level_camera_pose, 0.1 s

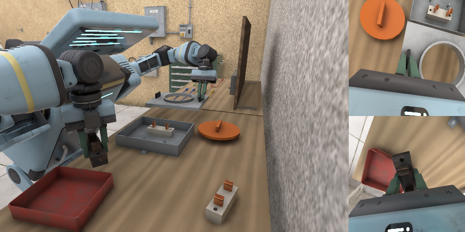R -201 268 465, 1 100 0, 87 -1 50, 35. L 120 256 920, -17 87 -47, -94 1 35, 7. Base. Camera 371, 0 36 93, 100 0 0
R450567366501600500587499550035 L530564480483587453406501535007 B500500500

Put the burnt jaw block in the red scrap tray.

R444567355501600500592499538000 L530564480482587453406500535000
